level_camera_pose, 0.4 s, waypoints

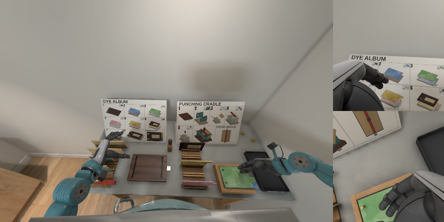R 369 588 172, -81 56 -16, 44 77 46, 18, tips 15 31 124, 24 63 125, 6 63 125. L -201 485 253, 58 63 51, 42 31 -85, 96, tips 15 12 123, 21 -106 124, 4 -106 125. Base. Camera 715, 0 72 70, 100 0 0
R592647293419556484544577546018t500500500i500500500m500500500 L450621313558563551542531415096t500500500i500500500m500500500 B500500500

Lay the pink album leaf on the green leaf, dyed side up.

R578645288417555492527553581018t500499500 L450621313559562551542530415096
